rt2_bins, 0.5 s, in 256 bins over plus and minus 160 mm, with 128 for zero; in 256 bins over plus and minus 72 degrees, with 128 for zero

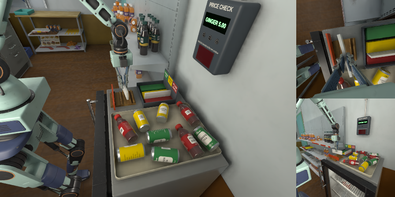R 469 122 104, 1 0 -100, 99 12 1, 9. Base. Camera 421 -515 536, 22 74 -64, 97 -25 5

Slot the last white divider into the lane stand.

0 195 140 142 127 128 199 242 128 128 128
